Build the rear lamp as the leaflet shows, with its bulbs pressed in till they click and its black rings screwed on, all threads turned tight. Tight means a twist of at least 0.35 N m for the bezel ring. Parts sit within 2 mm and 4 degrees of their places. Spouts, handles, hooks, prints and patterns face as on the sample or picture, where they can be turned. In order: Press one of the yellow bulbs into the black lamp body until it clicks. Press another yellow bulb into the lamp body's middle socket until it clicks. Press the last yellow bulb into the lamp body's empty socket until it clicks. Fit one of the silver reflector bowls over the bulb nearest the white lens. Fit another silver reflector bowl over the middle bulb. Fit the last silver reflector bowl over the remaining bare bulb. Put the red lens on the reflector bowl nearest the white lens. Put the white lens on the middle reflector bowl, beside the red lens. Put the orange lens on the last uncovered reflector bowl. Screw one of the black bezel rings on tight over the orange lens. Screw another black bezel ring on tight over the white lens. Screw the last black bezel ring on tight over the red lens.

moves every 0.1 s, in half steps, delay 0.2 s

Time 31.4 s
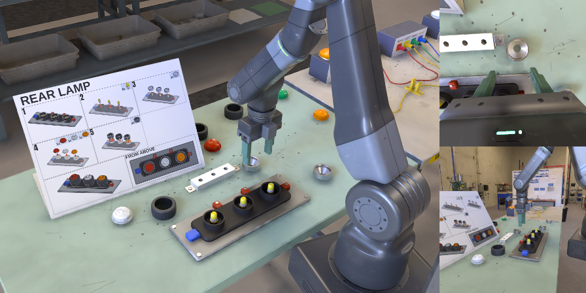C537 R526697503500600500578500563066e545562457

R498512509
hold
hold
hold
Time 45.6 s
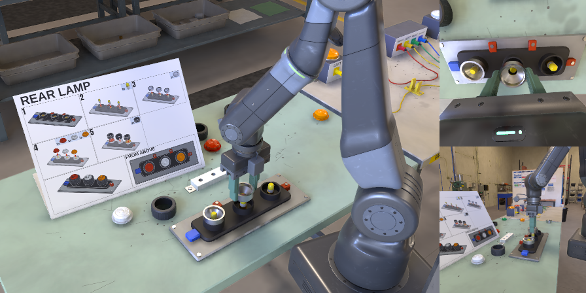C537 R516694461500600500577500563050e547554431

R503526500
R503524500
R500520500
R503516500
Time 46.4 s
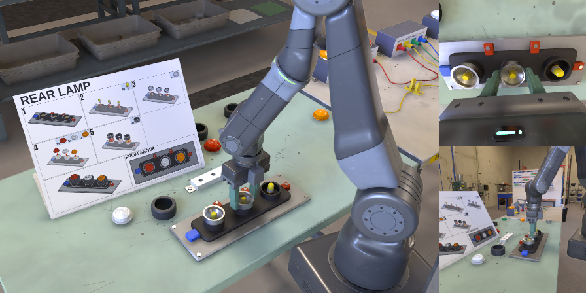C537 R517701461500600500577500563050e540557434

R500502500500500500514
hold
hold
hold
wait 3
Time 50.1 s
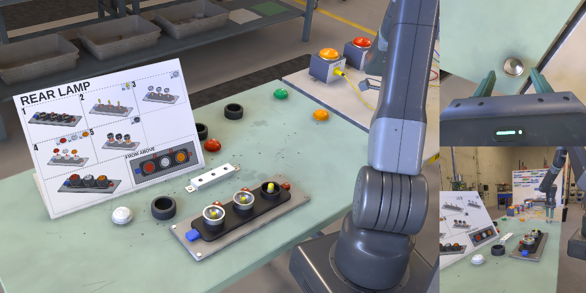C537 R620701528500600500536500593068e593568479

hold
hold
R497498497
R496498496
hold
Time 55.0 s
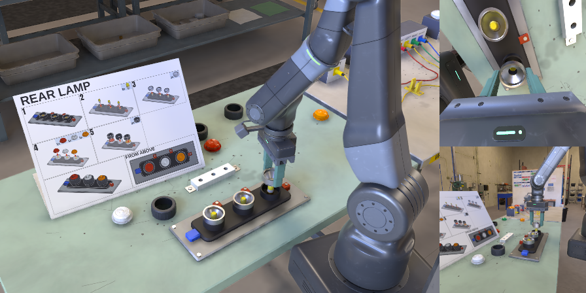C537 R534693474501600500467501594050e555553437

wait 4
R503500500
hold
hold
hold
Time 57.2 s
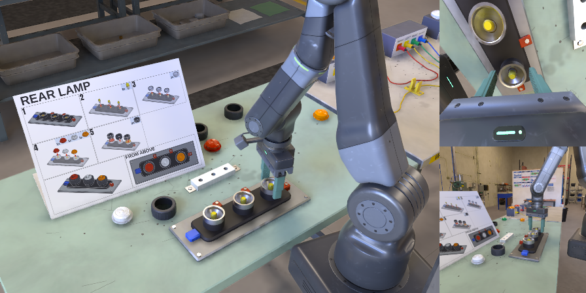C537 R534701475500600500467500594064e547557444

hold
hold
hold
R501482499
R500466503
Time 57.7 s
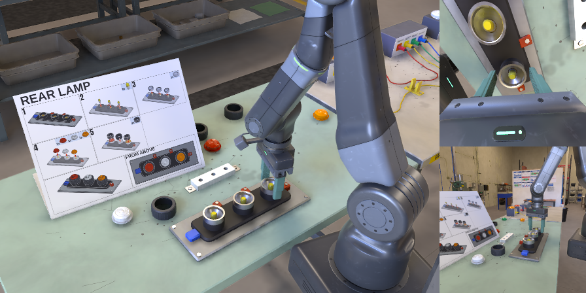C537 R534701475500600500467500594064e547556444

R491450516499496504500
R479444535496494507500
R462454563495490512500
R447474584491484516500
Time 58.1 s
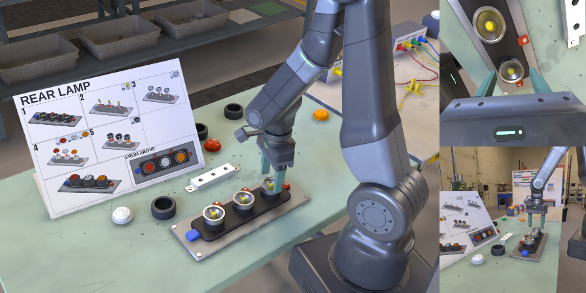C537 R533693477498600499466500594064e555553439

R439492596489484517500
R439500596491484519500
R438504592494486519500
R436508591495488517494
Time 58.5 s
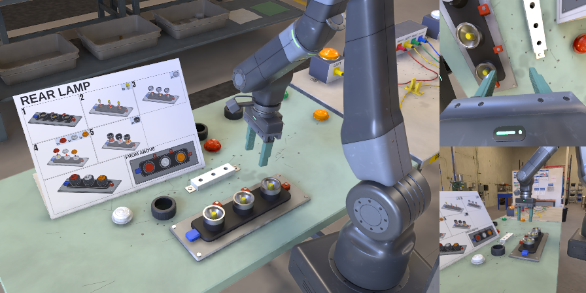C537 R521688495487599492456502590064e552557451

R435514589495492514500
R434520586496496510500
R437530581496498507500
R442536569497500506500
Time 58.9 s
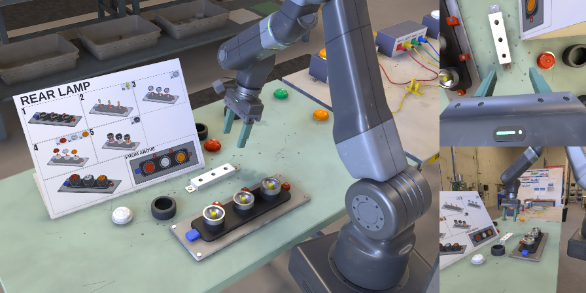C537 R507691515477596486449501586058e544567467

R462536547
R483530522
R495518506
R500506500501500501500
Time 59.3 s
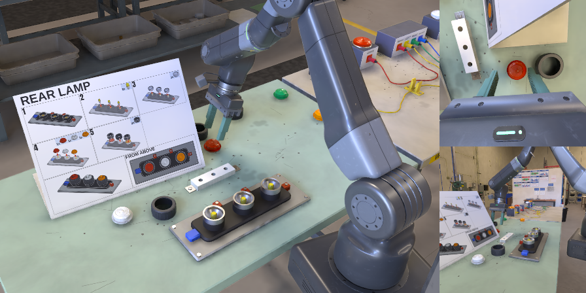C537 R497699528475595484448501586058e537577477

hold
hold
R501498499
hold
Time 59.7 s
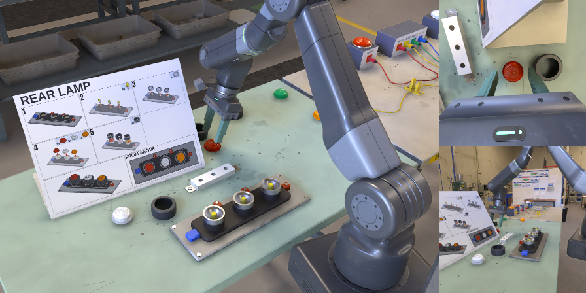C537 R496700528474595484448500586058e537577477

hold
R503498497
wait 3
R501514499
R501530499
R500536500
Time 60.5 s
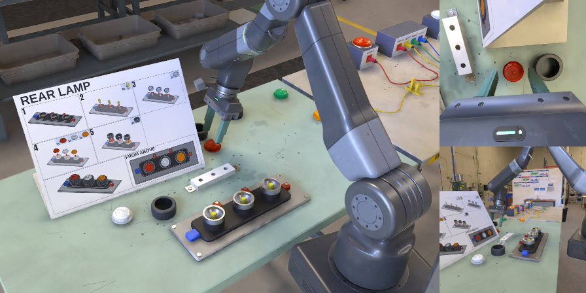C537 R497700528474595484448500586058e537578477

R500532500
R501518499
R503506497
hold
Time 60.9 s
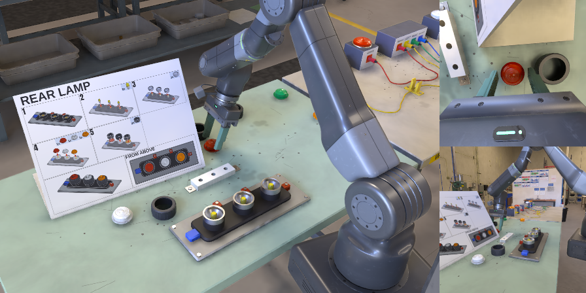C537 R496708528474595484448500586058e535582480

hold
R501498499499500501479
hold
hold
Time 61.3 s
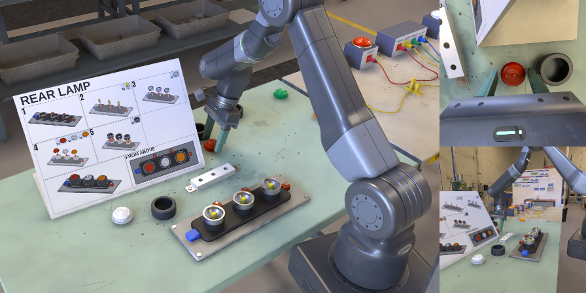C537 R496708528474595484448500586058e535582480

hold
hold
hold
hold
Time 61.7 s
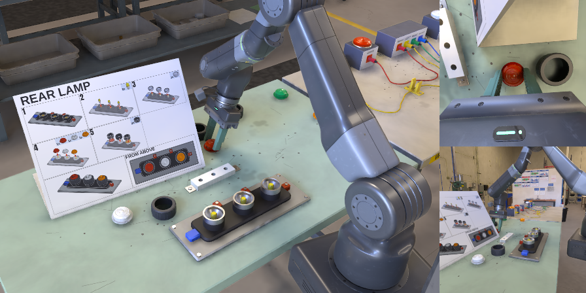C537 R496708528474595484448500586040e535582480

R501498499500500500494
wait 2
R501484499
R503468497
R507442487
R510426471
R517428445
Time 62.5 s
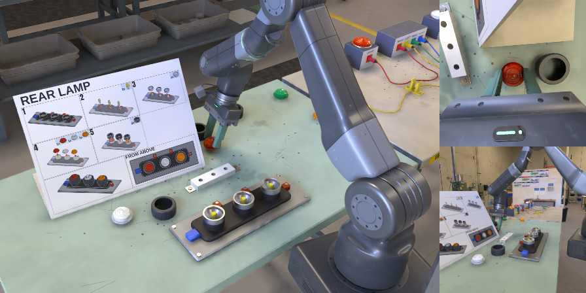C537 R497704528474595484449500586040e537578477

R526446421500500500500
R526464407
R521476400
R514486396
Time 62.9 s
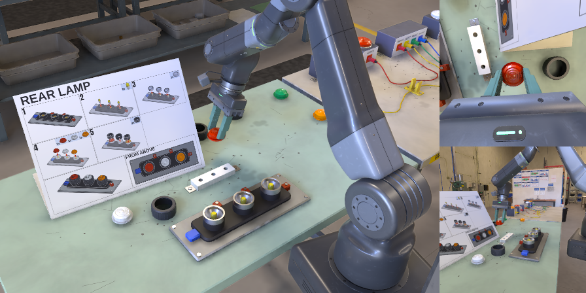C537 R501690515473595484449500586040e544565463

R508490393
R501494395
R497494394
R493496396
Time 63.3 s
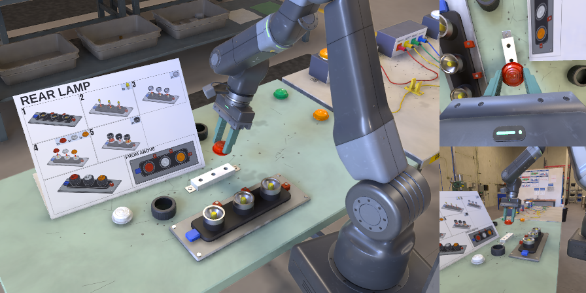C537 R503687493473595484449500586040e548558449

R490498396
R488500394
R490502396
R490508401
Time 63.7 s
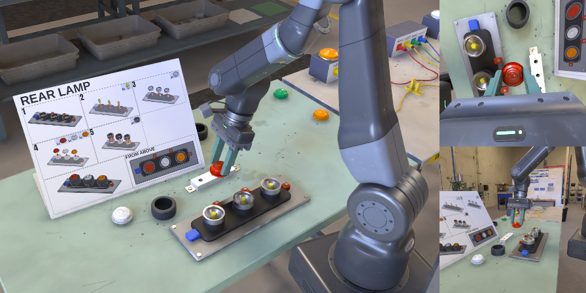C537 R501687470474595484449500586040e550554437

R492514411
R495520441
R497520470
R500514489
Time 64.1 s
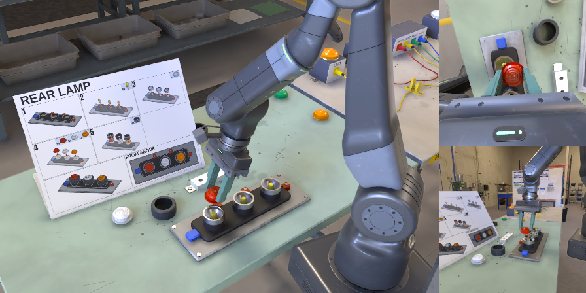C537 R499690450474595484449500586040e549553429

hold
hold
R501498501
hold
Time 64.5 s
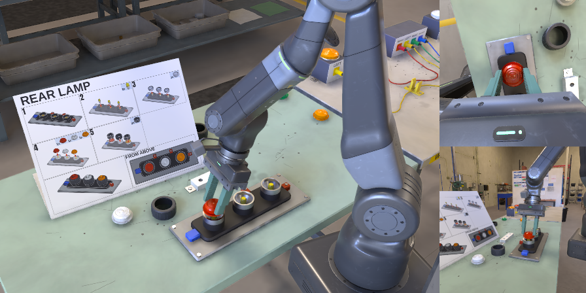C537 R498692448473595484449500586040e547553429

hold
R501500501
hold
R501500501
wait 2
R501506501
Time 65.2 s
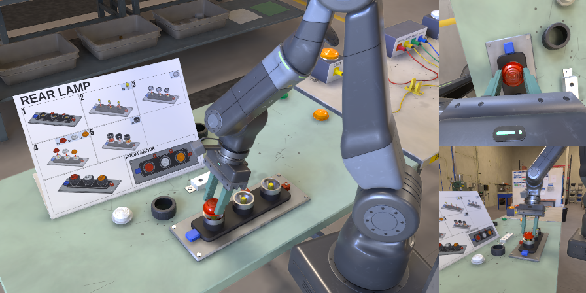C537 R498692448473595484448500586040e547554429

R503514500501500499500
R501518499
R501516499
hold
hold
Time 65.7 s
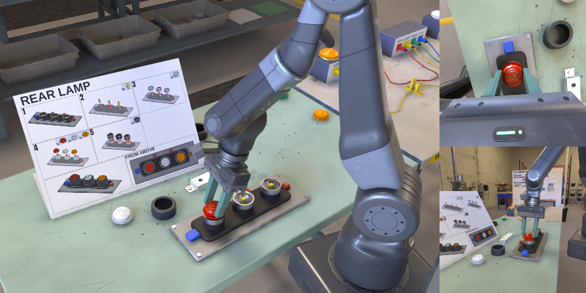C537 R498695448474595485449500586040e543555431

hold
R501502501500500500515
hold
hold
R501502499
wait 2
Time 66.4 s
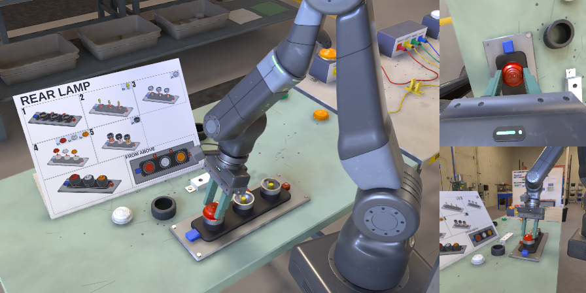C537 R498696448474595485449500586049e543555431

hold
hold
R501486501
R500470500
R490456502501504499500
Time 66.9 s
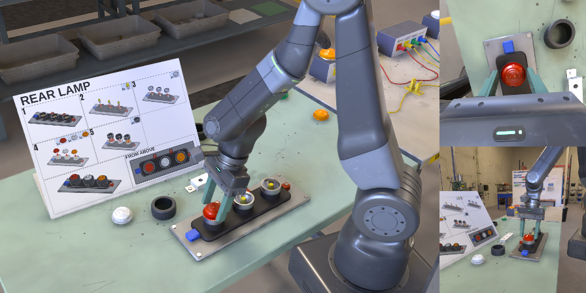C537 R498695448474595484449500586055e544555430

R475454504500508494504
R447470508500518489500
R420490513499526486500
R406508514501530484500
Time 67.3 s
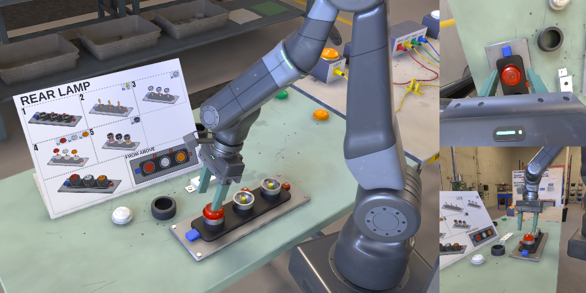C537 R492687449477596486455502589055e548553427

R404518516504532484500
R406522514504534484500
R406522514504534484500
R406522514505532486500
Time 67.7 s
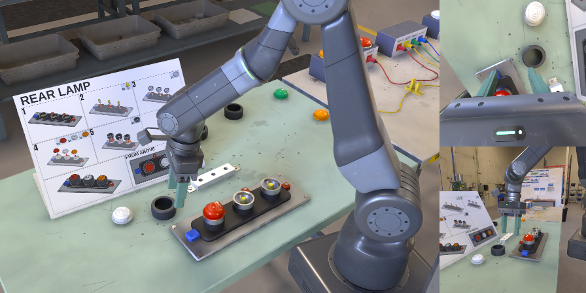C537 R472690452487599492477505597059e531560428

R407522515507532487500
R414528514505530488500
R424532512507528490500
R448532509505518494500
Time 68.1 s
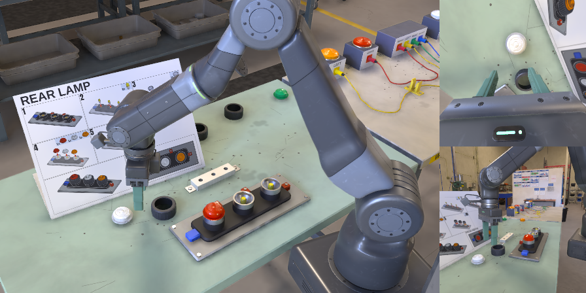C537 R451695455497600498501502600059e514572429

R475526504503510497500
R494514500
hold
hold
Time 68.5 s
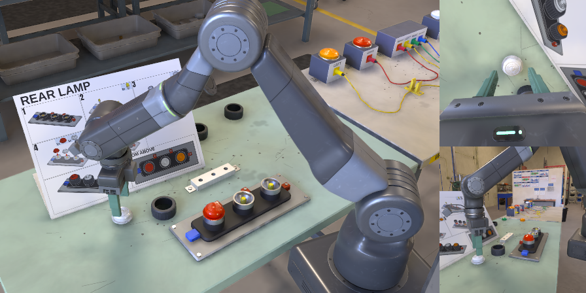C537 R444701457501600500511500599059e506579429

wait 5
R503498500
hold
hold
R504514498
R504530498
R503536500
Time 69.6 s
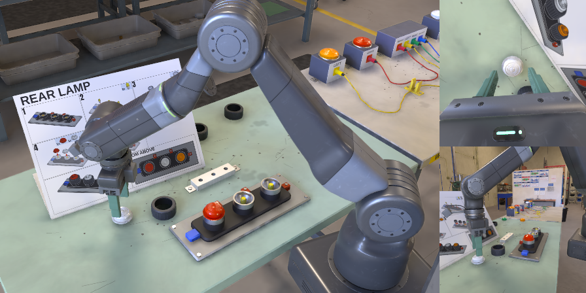C537 R444701456500600500510500599059e505579429

R501530501
R503518500
hold
hold
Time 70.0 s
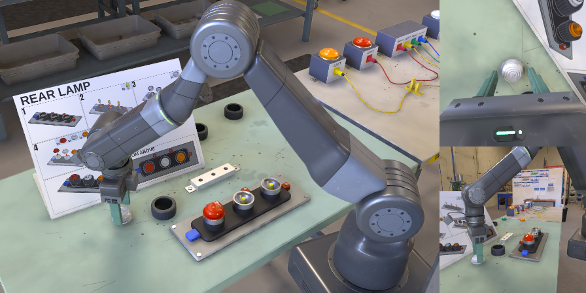C537 R444708457501600500510500599059e502583430

hold
R503498500500500500478
hold
hold
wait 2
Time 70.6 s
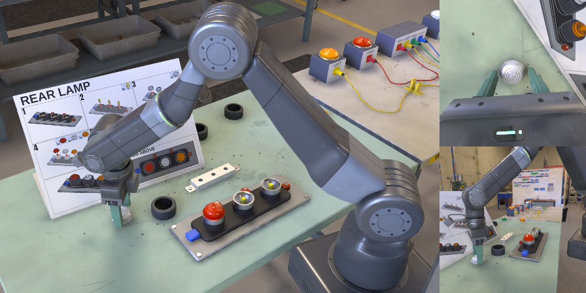C537 R444709456500600500510500599050e502583430

R501498499500500500494
hold
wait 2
R503482500
R504462501
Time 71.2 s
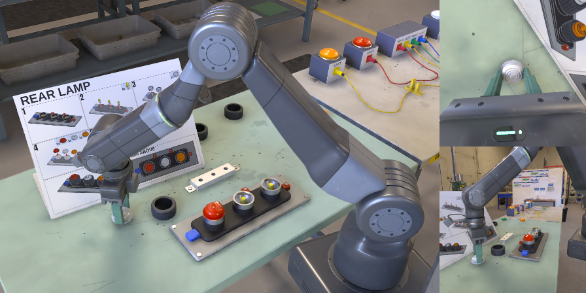C537 R444709456501600500510500599040e502583430

R516432501
R531414501
R560416503
R585436505
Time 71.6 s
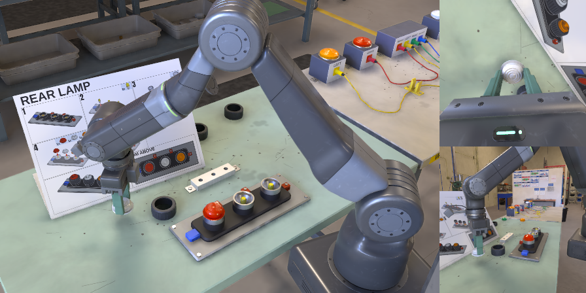C537 R447696457500600500510500599040e510575429

R604460505500500500500
R612480508
R615488508
R615490508
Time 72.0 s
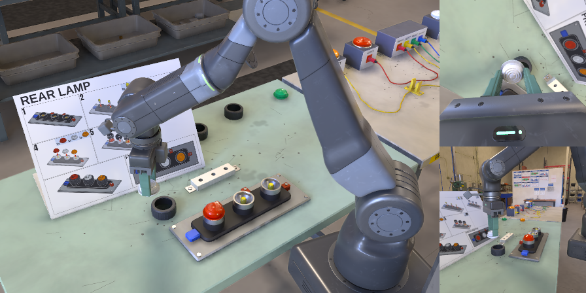C537 R467687458500600500510500599040e526563428

R615490508
R615490508
R615492508
R615498508
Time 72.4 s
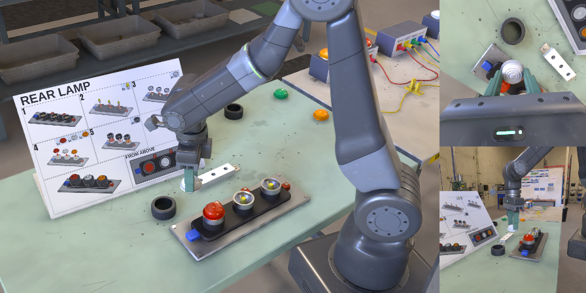C537 R492685460500600500510500599040e542555428

R605514507
R589532506
R557540503
R526536502
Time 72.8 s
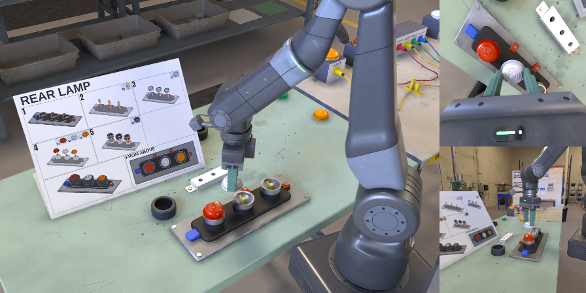C537 R514688461500600500510500599040e552552428

R507520501
hold
hold
R500508500
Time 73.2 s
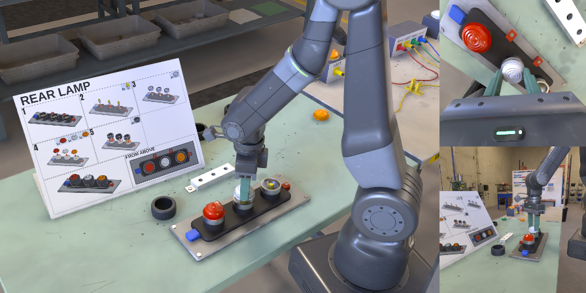C537 R517693461500600500510500599040e549553430

R500516500
R500518500
R501514501
R503508500
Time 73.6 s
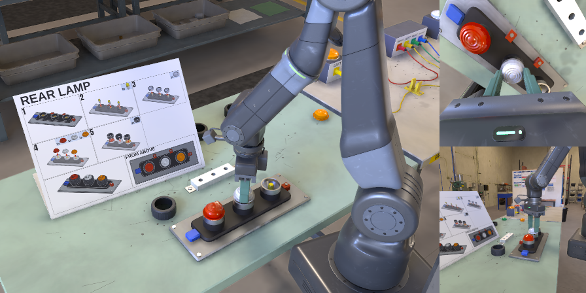C537 R517695461500600500510500599040e546554431

hold
hold
hold
R500502500500500500515
hold
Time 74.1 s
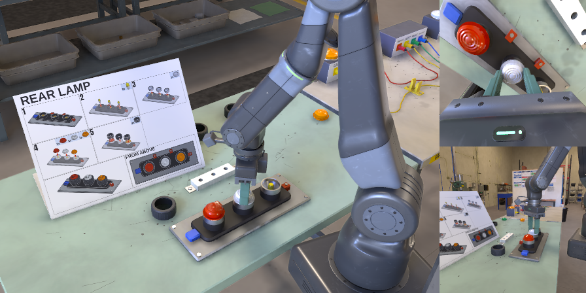C537 R517696461500600500510500599040e545555432

hold
hold
hold
R503498500
hold
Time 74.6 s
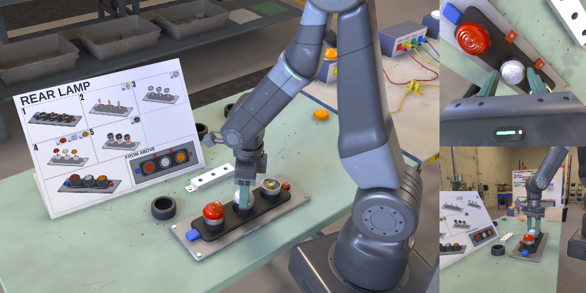C537 R517697461500600500510500599055e544555432

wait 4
R500500500
hold
hold
hold
R501484501
R503466503
R514452518
